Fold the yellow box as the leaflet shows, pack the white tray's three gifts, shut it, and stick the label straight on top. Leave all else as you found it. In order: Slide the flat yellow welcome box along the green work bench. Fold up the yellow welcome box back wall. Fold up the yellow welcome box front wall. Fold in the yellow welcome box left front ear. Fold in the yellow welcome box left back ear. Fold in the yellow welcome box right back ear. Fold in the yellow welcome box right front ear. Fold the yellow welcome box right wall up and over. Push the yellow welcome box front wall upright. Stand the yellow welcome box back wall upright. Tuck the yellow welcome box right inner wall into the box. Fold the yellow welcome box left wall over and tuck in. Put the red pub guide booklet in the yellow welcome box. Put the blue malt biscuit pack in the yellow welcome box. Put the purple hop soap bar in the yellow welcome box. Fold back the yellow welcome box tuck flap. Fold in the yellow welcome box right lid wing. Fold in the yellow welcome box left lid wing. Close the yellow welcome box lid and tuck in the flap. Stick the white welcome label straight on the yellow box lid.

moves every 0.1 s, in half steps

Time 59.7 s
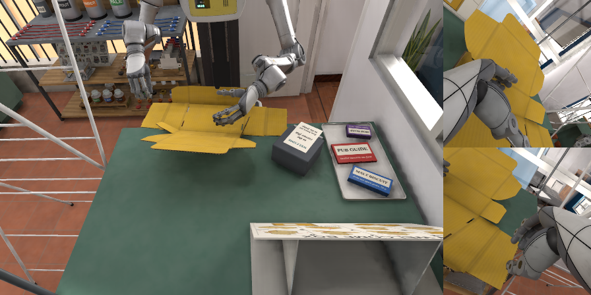C548 R415652459514597481493481402032t515527634i525574635m506575635r489575631e380669549 L483649431401514505504490599104t507521629i525388635m506388635r489387632e569667531

R498504561511498502500
R499502531
hold
hold
L501498503
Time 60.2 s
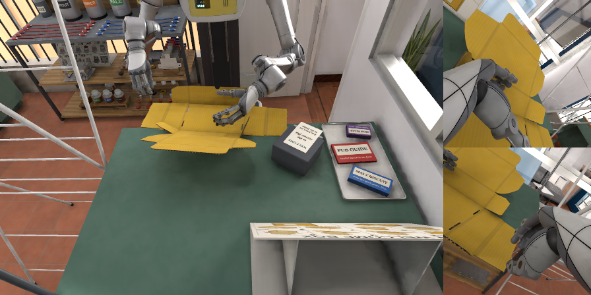C548 R415653467513598485494486401032t515527634i525574635m506575635r489575631e378669553 L483649431401514505504490599104t507521629i525388635m506388635r489387632e569667531

hold
hold
R499498504 L501498506
R499496504
hold
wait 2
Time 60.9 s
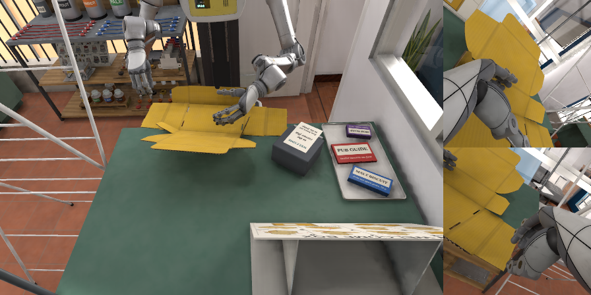C548 R415653467513598485494486401032t515527634i525574635m506575635r489575631e378669553 L483649431401514505504490599104t507521629i525388635m506388635r489387632e569667532

R499482487 L502472508t502483505i500505501m500504500r500503500
R496466471 L503450517499500497500t503480505i500509501m500507500r500507500
R492460451497498498500 L510450528495500482500t503481503i500511500m500510500r500509500
R489464437491498496500 L517464540489502466500t502487501i500510500m500510501r500510500
R488472427486498496500 L521478545485502454500t502489500i500510499m500511500r500510500
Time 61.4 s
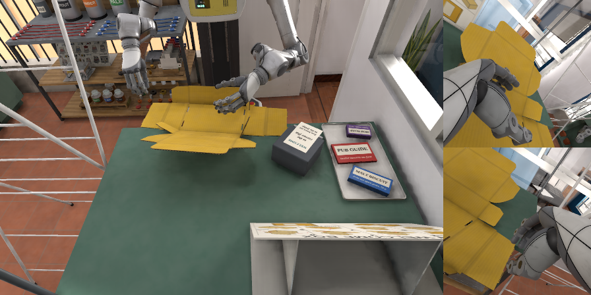C548 R413646457515597483494484402032t515527634i525574635m506575635r489575631e378665543 L485641436404527505503493600082t511498634i524401635m506398635r489397632e572665531

R488480420482496495500 L523490549482504445500t502489500i500510500m500511500r500510500
R486488416480496494500 L522500550482504440500t502490500i500510500m500511500r500510500
R487492415478496493500 L521502552483504438500t502490500i500510500m500510500r500511500
R487496415478498493500 L521504552482506437500t502490500i500511500m500510500r500511500
R486496416476498493500 L519506551481506439500t501491500i500511500m500510500r500511500
